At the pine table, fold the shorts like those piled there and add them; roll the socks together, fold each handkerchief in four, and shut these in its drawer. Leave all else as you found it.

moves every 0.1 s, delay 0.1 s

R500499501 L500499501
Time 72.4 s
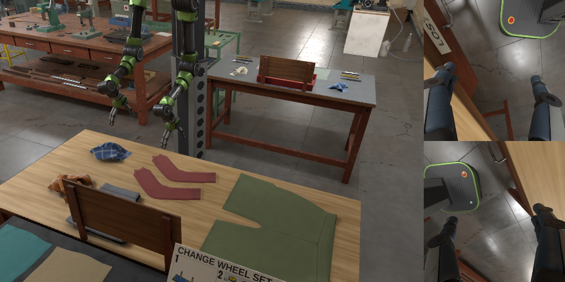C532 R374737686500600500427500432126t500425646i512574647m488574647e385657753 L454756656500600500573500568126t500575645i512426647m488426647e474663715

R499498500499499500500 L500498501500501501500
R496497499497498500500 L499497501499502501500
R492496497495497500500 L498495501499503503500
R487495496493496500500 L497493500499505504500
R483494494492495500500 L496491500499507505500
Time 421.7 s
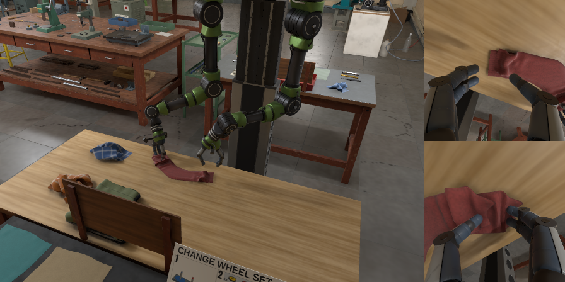C532 R440753615501600498447502585039t500471645i512528646m488526646e506669659 L507733573501600500400501502052t500535645i512466646m488465646e600669615

R503500498t500504500i500496500m500496500
R503500498t500504500i500496500m500496500
R503499498t500504500i500496500m500496500
R503499498t500504500i500496500m500496500
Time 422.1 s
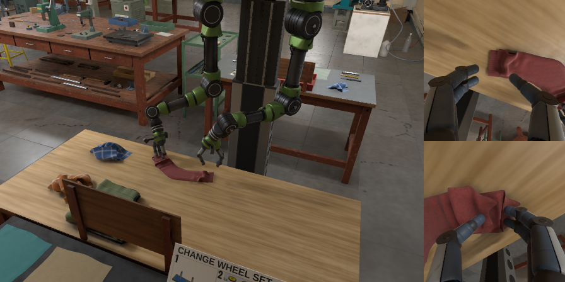C532 R440753614501600498447502585030t500476645i512524646m488522646e507669659 L507733573501600500400501502052t500535645i512466646m488465646e600669615

R503499498t500504500i500496500m500496500
R503500498t500504500i500496500m500496500
R502500498t500504500i500496500m500496500
R502499498t500504500i500496500m500496500
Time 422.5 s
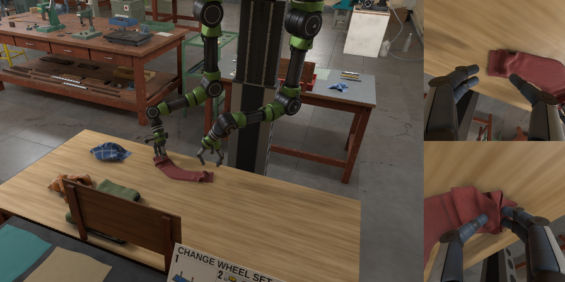C532 R441753613501600498447502585020t500481645i512519646m488517646e507669660 L507733573501600500400501502052t500535645i512466646m488465646e600669615

R502499498t500504500i500496500m500496500
R503499498t500504500i500496500m500495500
R503499497499500500500t500504500i500496500m500495500
R503499498t500504500i500496500m500495500
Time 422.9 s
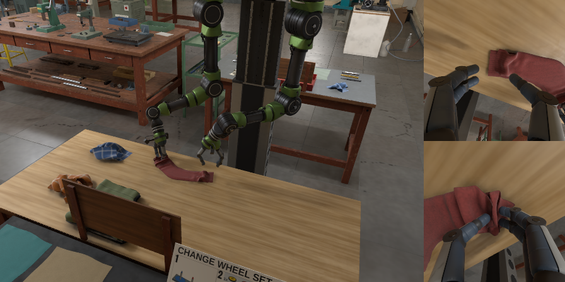C532 R442753612501600498447502585012t500485645i512515646m488513647e507669660 L507733573501600500400501502052t500535645i512466646m488465646e600669615

Rt500504500i500496500m500495500
R502500500t500504500i500496500m500495500
R501500500t500505500i500495500m500495500
Rt500505500i500495500m500494500
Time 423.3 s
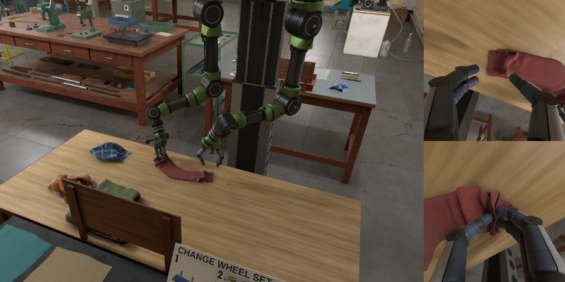C532 R442753611501600497447503585004t500489646i512511647m488508647e507669660 L507733573501600500400501502052t500535645i512466646m488465646e600669615

Rt500505500i500495500m500493499
Rt500501500i500494500m500492499
Rt500501499i500494499m500496498
Ri500493499
Rt500509496i500494497m500492496
Rt500520490i500487493m500483492
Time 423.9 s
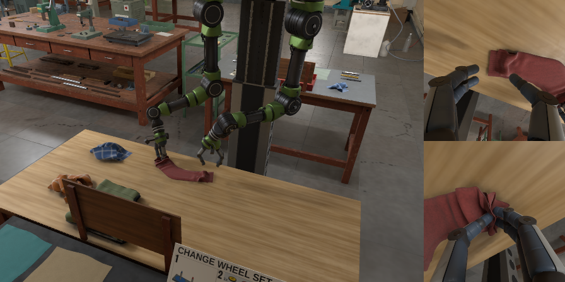C532 R442753611501600497447503585000t500488646i512505648m488506648e507669660 L507733573501600500400501502052t500535645i512466646m488465646e600669615

Rt500529483i500480488m500476487
Rt500531481i500478487m500474485
Rt500530482m500474486
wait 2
R501498501
R501496500501500501500
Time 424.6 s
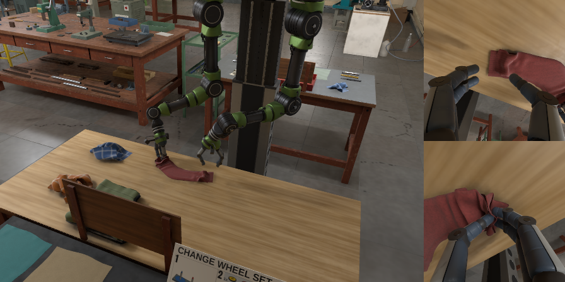C532 R442753611501600497447503585000t500491645i512504646m488505647e507669660 L507733573501600500400501502052t500535645i512466646m488465646e600669615

R501493500503500501500
R502491499504500502500
R502489499506500504500
R503488498507500505500
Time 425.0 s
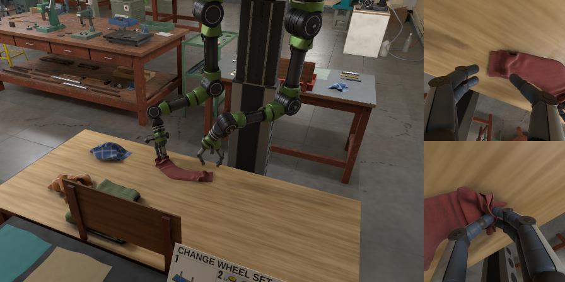C532 R442750611499600502447498585000t500491645i512504646m488505647e508669661 L507733573501600500400501502052t500535645i512466646m488465646e600669615

R503487497508500506500
R504487495509500506500
R505489494510500506500
R505491494510500506500
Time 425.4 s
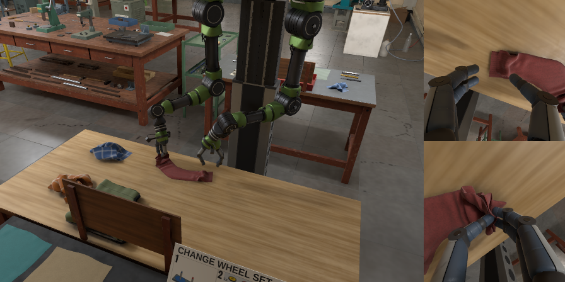C532 R443746609492599513448485584000t500491645i512504646m488505648e509669663 L507733573501600500400501502052t500535645i512466646m488465646e600669615

R505493494510500507500
R506495493509500507500
R506496492509500507500
R507497491509500506500
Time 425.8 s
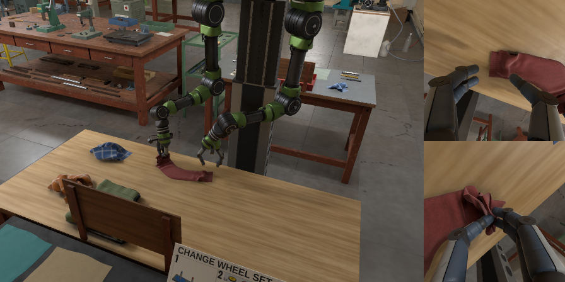C532 R445744607484596525450471581000t500491645i512504646m488505648e508669664 L507733573501600500400501502052t500535645i512466646m488465646e600669615

R507498491509500506500
R506499491508500505500
R505499493507500504500
R504499495505500503500
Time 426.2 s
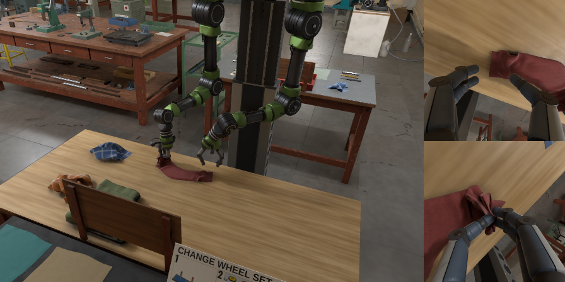C532 R446744604478591535452459578000t500491645i512504646m488505648e505669663 L507733573501600500400501502052t500535645i512466646m488465646e600669615

hold
hold
hold
R502500500501500501500
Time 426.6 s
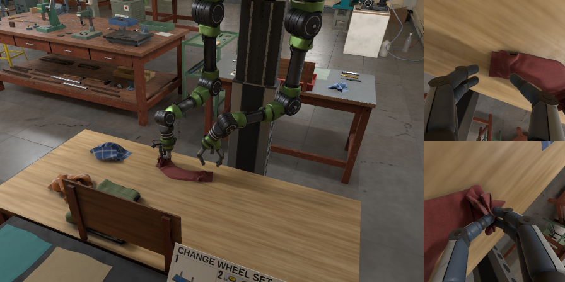C532 R447744603477590537452457576000t500491645i512504646m488505648e504669663 L507733573501600500400501502052t500535645i512466646m488465646e600669615

R503500498503500502500
R504501495506500504500 L501500500
R506502492507500505500
R507504491507500505500
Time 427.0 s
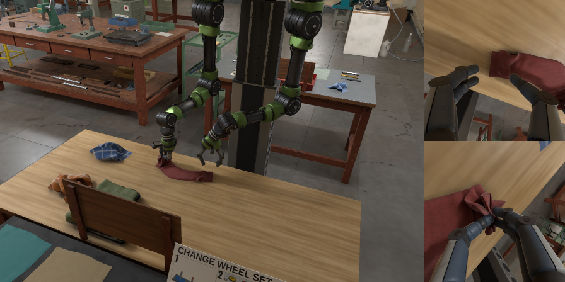C532 R448744602474587542454451574000t500492645i512504646m488505648e503669661 L508733573501600500400501502052t500535645i512466646m488465646e600669615

R507505491507500504500
R507505491506500504500 L501499501
R507505491505500503500
R507507492503500503500
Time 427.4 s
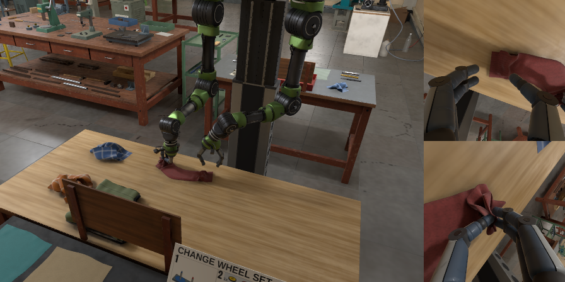C532 R450746599470582549457443570000t500492645i512505646m488505648e500669657 L508733573501600500400501502052t500535645i512466646m488465646e600669615

R506507492502500502500
R505507494502500501500
R504505496502500501500
R502503498
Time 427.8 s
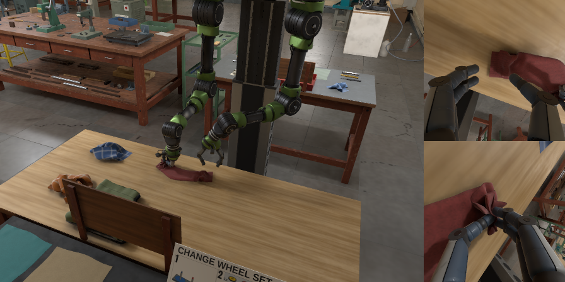C532 R452749596468580551458440568000t500492645i512505646m488505648e498669654 L508733573501600500400501502052t500535645i512466646m488465646e600669615

hold
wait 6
R501499500t500524486i500482490m500479488
R502498499t500505495i500500497m500498495
R502497499t500483500i500521500m500519499
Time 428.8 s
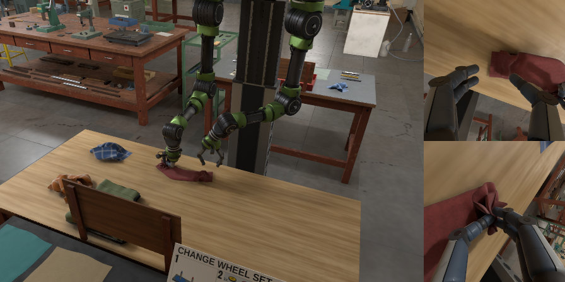C532 R452749596468579551458439567000t500492644i512506646m488506648e498669654 L508733573501600500400501502052t500535645i512466646m488465646e600669615

R502496498t500474501i500522500m500522499
R502496498t500471502i500527501m500528500
R502496498t500485501i500516500m500517500
R502497498t500495500i500508500m500508500
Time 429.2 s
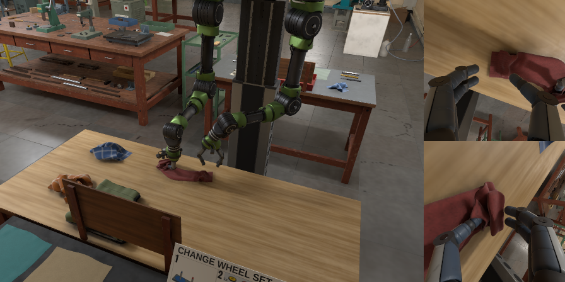C532 R452748595468579552458439567049t500465645i512532647m488532647e498669654 L508733573501600500400501502052t500535645i512466646m488465646e600669615

R502497498
R502495498499500499500
R502493499498500499500
R502489499496500498500
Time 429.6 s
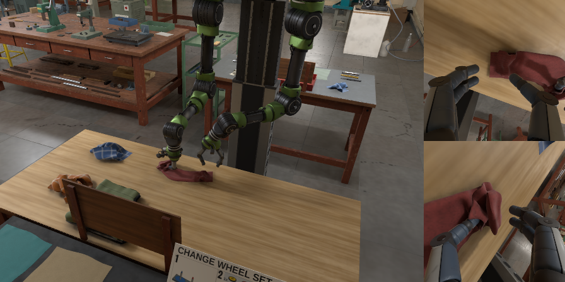C532 R453746594468580551457440568051t500465645i512533647m488534647e498669654 L508733573501600500400501502052t500535645i512466646m488465646e600669615

R503485498495500497500t500501500
R502483498492500495500
R501483499490500494500
R500485502488500492500
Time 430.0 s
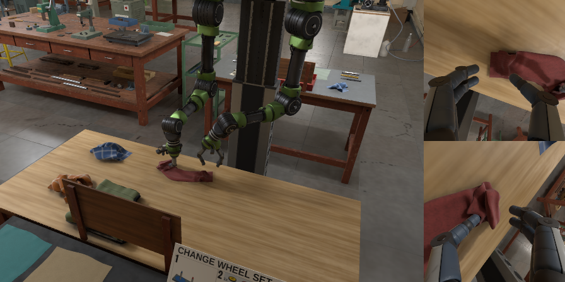C532 R453741593473586543455449573050t500466645i512533647m488534647e500669657 L508733573501600500400501502052t500535645i512466646m488465646e600669615

R499487503487500492500
R498489506487500492500
R497491507487500492500
R495493510487500491500
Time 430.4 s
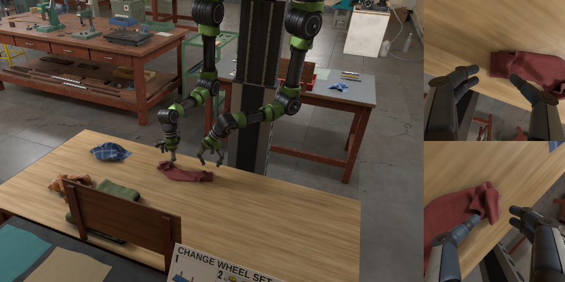C532 R453737594481594529450465580050t500466645i512533647m488534647e504669662 L508733573501600500400501502052t500535645i512466646m488465646e600669615

R493494512487500491500
R492495514487500492500
R491497515488500493500
R492498513491500495500
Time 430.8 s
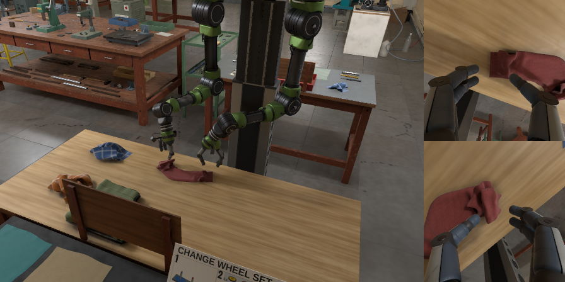C532 R450736598491599514448484584050t500466645i512533647m488534647e508669665 L508733573501600500400501502052t500535645i512466646m488465646e600669615

R495499510494500496500
R497499506
hold
hold
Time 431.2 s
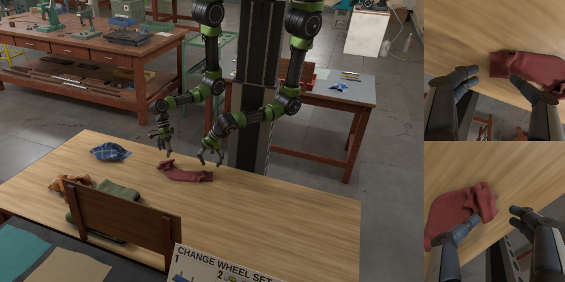C532 R449736600495600508447490584050t500466645i512533647m488534647e509669664 L508733573501600500400501502052t500535645i512466646m488465646e600669615

hold
R500499501499499499500t500499500
R498500501497498498500
R496502501494496496500
R494505501492495495500
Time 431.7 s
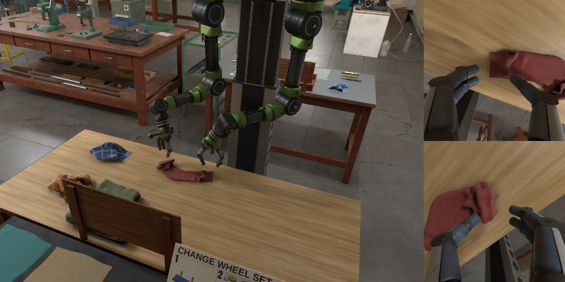C532 R448736601496600506446493584051t500465645i512533647m488534647e509669663 L508733573501600500400501502052t500535645i512466646m488465646e600669615

R494509501491493493500
R495512501490493493500
R496516501490493492500
R498518502491493493500
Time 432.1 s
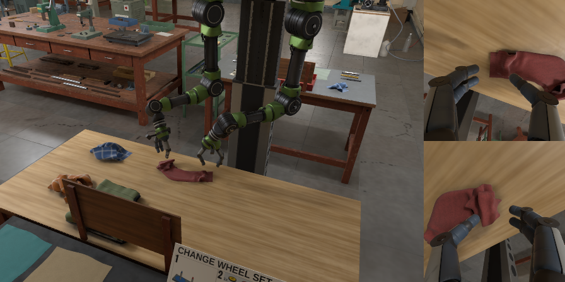C532 R446739600504600495439506579051t500465645i512533647m488534647e506669660 L508733573501600500400501502052t500535645i512466646m488465646e600669615

R499519502
R500519501497497498500
R501519500
R501518500
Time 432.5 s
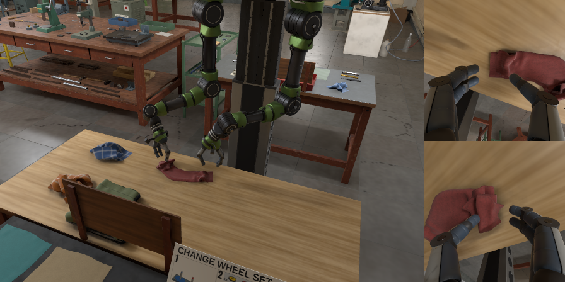C532 R446746600510599489436515575051t500465645i512533647m488534647e502669658 L507733573501600500400501502052t500535645i512466646m488465646e600669615

R501515501
R501511501
R501506501
hold
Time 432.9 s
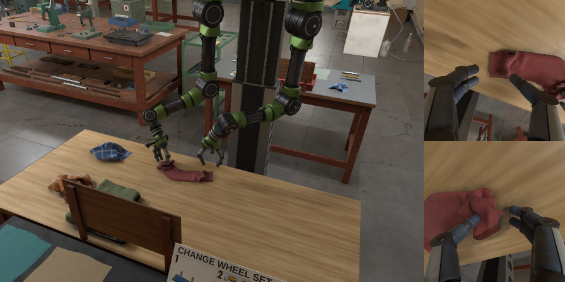C532 R446752600510599489436515575051t500465645i512533647m488534647e501669657 L508733573501600500400501502052t500535645i512466646m488465646e600669615

hold
hold
R501500500t500505500i500495500m500495500
R502500499
R503500498t500505500i500495500m500495500
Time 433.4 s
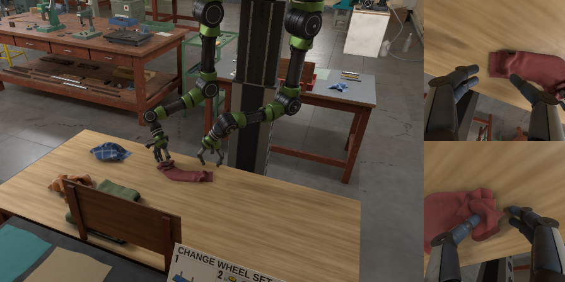C532 R446752600510599488436515575045t500468645i512531647m488531647e501669657 L508733573501600500400501502052t500535645i512466646m488465646e600669615

R503500497499500499500t500505500i500495500m500495500
R503500497t500505500i500495500m500495500
R503500498t500505500i500495500m500495500
R503500498499500499500t500505500i500495500m500495500
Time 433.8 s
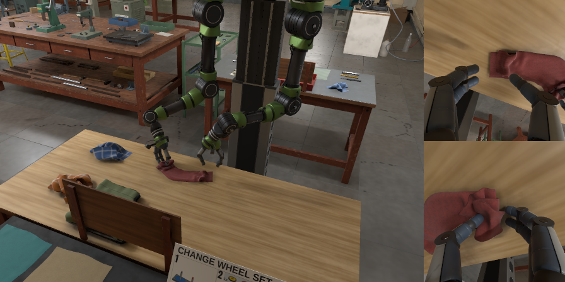C532 R447752599511599488436516575035t500473645i512525647m488525647e501669657 L508733573501600500400501502052t500535645i512466646m488465646e600669615

R504500498t500505500i500495500m500495500
R504500498499500499500t500505500i500495500m500495500
R504500498498500499500t500505500i500495500m500495500
R503500498t500505500i500495500m500495500
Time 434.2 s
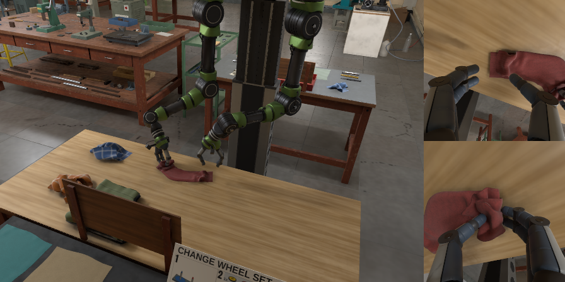C532 R448752598512598486436518575024t500479645i512519647m488519647e501669657 L508733573501600500400501502052t500535645i512466646m488465646e600669615

R503500498498500499500t500505500i500495500m500495500
R503500498498500498500t500505500i500495500m500495500
R503500498498500498500t500505500i500495500m500495500
R503500498497500498500t500505500i500494500m500495500
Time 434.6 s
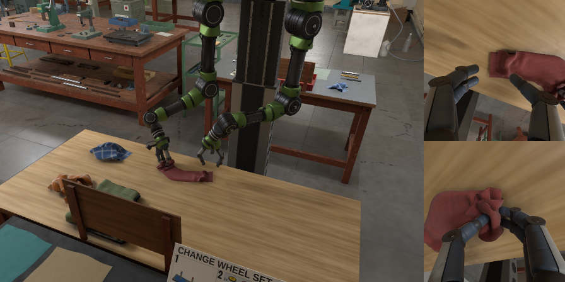C532 R449752597514598484436521574014t500483646i512515647m488514647e500669657 L508733573501600500400501502052t500535645i512466646m488465646e600669615

R503501498497500497500t500505500i500494500m500494500
Rt500506500i500494500m500494500
Rt500506499i500493499m500494499
Rt500502499i500492499m500493499
